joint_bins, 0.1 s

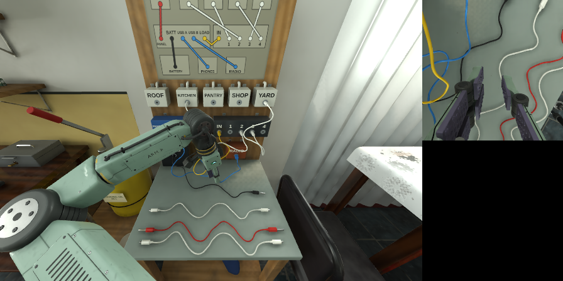R joints -68 98 67 123 -109 -90 7, 628 -15 173, 14 -20 -97, -91 -41 -5, 25. Torso joints 608. Base. Head 0 33. Camera 245 0 579, 84 0 -54, 0 -100 0

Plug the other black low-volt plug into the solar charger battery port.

140 126 134 130 136 134 135 52 129 128 128 128 128 128
